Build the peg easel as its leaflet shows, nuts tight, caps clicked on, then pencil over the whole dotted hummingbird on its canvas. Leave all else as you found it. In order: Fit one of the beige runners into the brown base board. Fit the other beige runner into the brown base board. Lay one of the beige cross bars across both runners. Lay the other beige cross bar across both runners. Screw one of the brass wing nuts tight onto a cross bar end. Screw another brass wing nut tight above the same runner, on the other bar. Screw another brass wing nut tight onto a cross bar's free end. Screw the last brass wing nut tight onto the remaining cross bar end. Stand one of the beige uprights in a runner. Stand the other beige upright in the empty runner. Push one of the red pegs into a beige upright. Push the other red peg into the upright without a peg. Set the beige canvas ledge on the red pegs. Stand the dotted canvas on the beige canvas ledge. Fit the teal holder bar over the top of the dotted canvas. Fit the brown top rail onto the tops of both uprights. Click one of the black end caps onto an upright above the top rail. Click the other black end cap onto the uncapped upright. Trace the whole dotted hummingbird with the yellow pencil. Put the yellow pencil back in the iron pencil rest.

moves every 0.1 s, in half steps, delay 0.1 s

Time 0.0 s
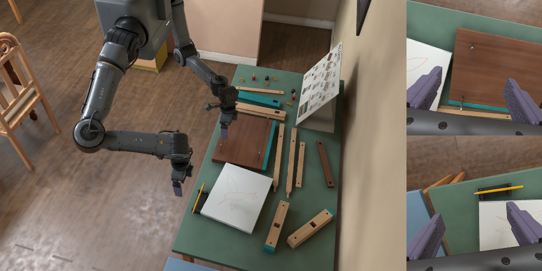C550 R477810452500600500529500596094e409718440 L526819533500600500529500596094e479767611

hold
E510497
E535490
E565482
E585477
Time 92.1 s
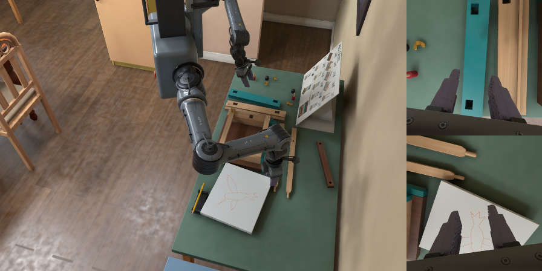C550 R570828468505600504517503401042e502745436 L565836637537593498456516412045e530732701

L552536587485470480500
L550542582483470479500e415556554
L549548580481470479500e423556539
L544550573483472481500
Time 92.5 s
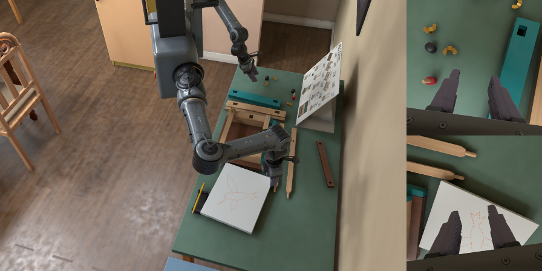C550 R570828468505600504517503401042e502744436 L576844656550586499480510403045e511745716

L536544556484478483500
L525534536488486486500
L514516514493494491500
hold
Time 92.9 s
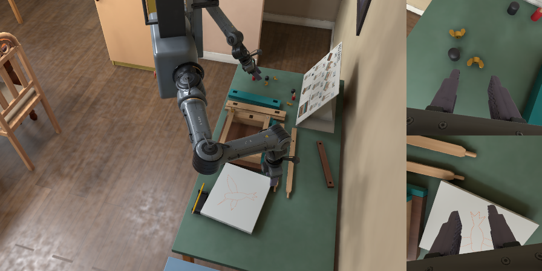C550 R570828468505600504517503401042e502744436 L584854670560580499497501400045e502752720

L503498496498500500500
L501500496
hold
hold
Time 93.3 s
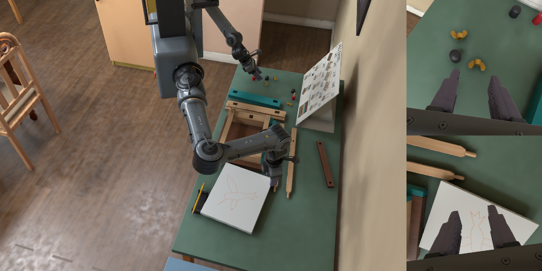C550 R570828468505600504517503401042e502744436 L584854670561579499498500400045e502753720

hold
L500500498
L501500496
hold
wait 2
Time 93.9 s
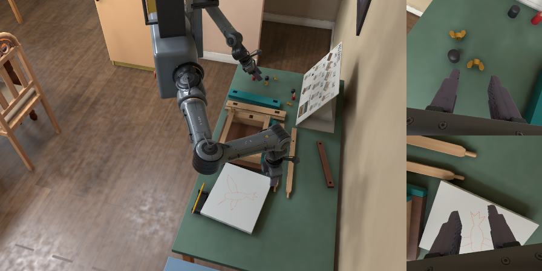C550 R570828468505600504517503401042e502744436 L584854670561579499498500400045e502753720

L518512499500502500500
L537526495500504498500
L541534494500504498500
L535540497
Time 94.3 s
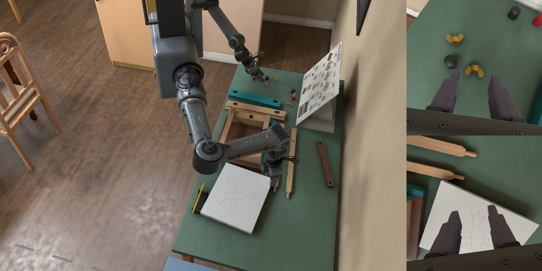C550 R570828468505600504517503401042e502744436 L589858669562579498496500400045e506754718

L526536500
L520528499
L514518500
L508510499
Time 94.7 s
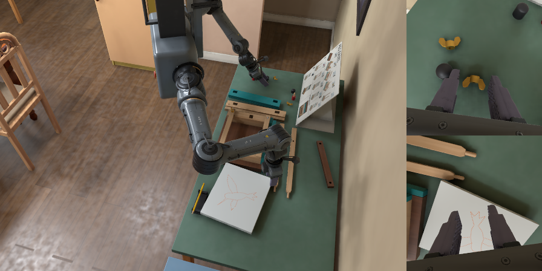C550 R570828468505600504517503401042e502744436 L595865669562579497496500400045e512759714

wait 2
L500500502500500500460
L500500500500500500460
L500500500500500500460
hold
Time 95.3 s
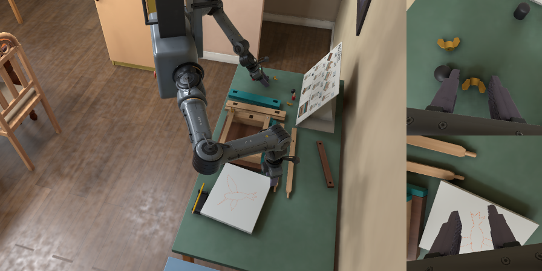C550 R570828468505600504517503401042e502744436 L596866669562579497496500400045e513759713

L500500500500500500460
L500500500502500500490
L500500500502500500490
L500500500500500500490
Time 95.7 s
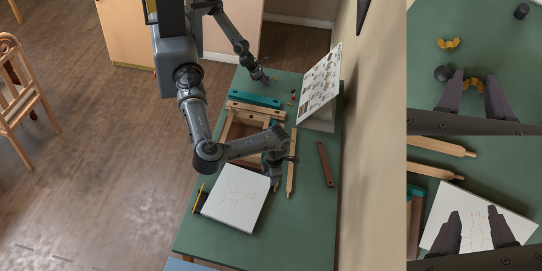C550 R570828468505600504517503401042e502744436 L596866669562579498496500400034e513759713

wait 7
L500500502
hold
hold
hold
L500488500e502486502
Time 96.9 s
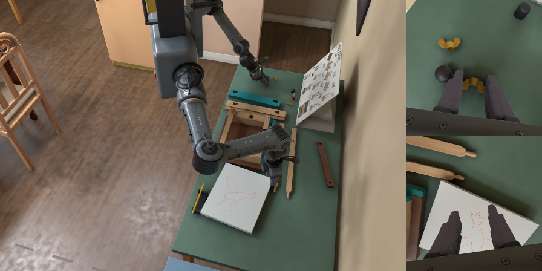C550 R570828468505600504517503401042e502744436 L596866669562579498496500400034e513759713

L500474498498500502500
L500458488493496505500
L496452471485492508500
L493454440469486516500
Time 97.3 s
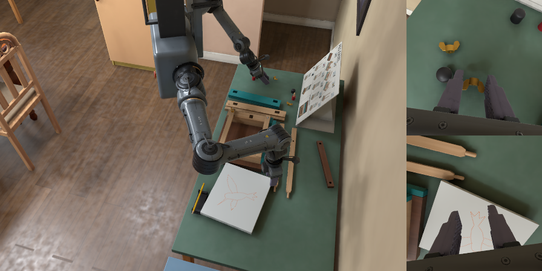C550 R570828468505600504517503401042e502744436 L595861668560580496497498400034e512756714

L490462416458482524500
L490468405455478530500
L489472401455476532500e531498480
L486474403456476534500e534500477
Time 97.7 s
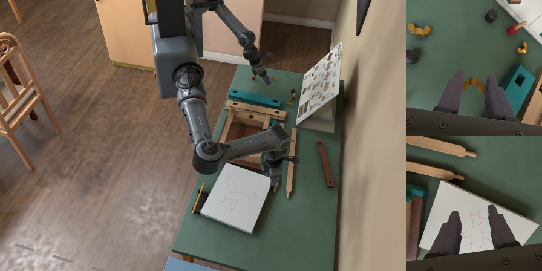C550 R570828468505600504517503401042e502744436 L594852652549585481513471405034e515754713

L486476405458476536500e534502475
L486478405460476540500e537504471
L486482405463476543500
L486482405465476543500
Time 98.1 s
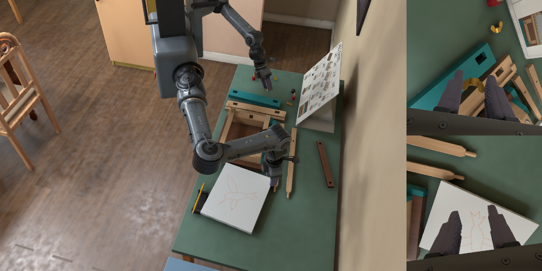C550 R570828468505600504517503401042e502744436 L591847630531586460540450423034e523754707

L488484405467476544500
L486486407471478548500
L486488407474478551500
L488490407476478551500
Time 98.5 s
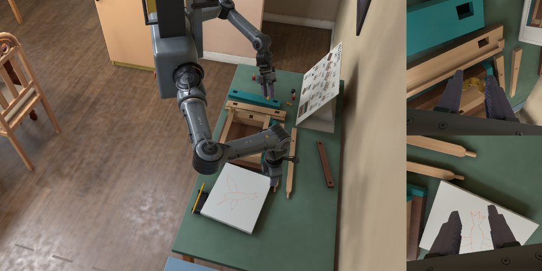C550 R570828468505600504517503401042e502745436 L587843609510581443569453445034e531759698

L486490407478480551500
L485490409482482552500
L487492413484484552500e535526430
L491492428487488545500
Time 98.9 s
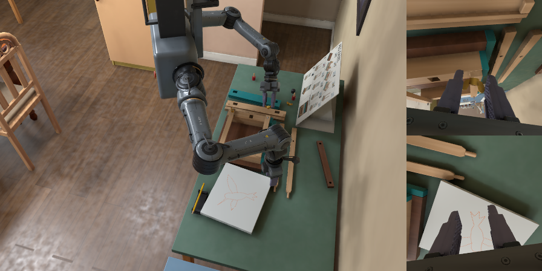C550 R570828468505600504517503401042e502745436 L584841589489571430591478464034e538767685

L494494448491492531500
L496498475495496518500
L497500493
hold
